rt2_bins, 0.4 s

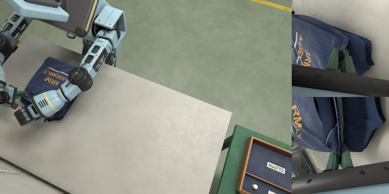R 557 -102 888, -58 -1 -81, 81 2 -58, 9. L 555 114 890, -58 -1 -81, 81 1 -58, 11. Base. Camera 730 763 1980, -38 -17 -91, -41 91 0

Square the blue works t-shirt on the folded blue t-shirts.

0 126 128 133 130 113 128 154 125 129 132 129 112 128 167 128 128 128
